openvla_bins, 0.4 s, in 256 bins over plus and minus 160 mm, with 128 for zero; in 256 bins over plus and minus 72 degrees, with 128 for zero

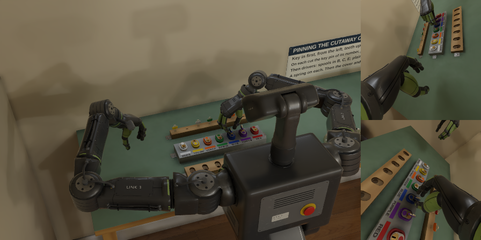R 198 29 1751, 2 78 63, -96 19 -20, 18, tips 15 30 125, 23 63 125, 6 64 125, -10 41 65, -22 40 59. L -165 77 1584, 4 79 61, -61 51 -61, 50, tips 15 -15 125, 24 -79 125, 6 -80 126, -10 -40 66, -21 -39 59. Base. Camera 1998, -4 -78 -63

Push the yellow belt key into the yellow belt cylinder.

94 103 115 128 151 144 48 128 128 128 128 128 128 128 128 128 128 128 129 129 127 129 128 128 128 128 128 128 131 128 128 128 128 128 128 128 128 128 128 128 128 128 128 128 128 128 128
